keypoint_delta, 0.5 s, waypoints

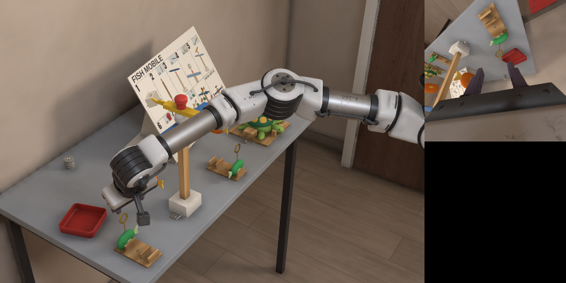R -196 850 991, -16 84 51, -81 19 -56, 52. Base. Camera 1040, 0 57 82, 100 0 0

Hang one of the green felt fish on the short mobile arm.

R492562529460488513499507481
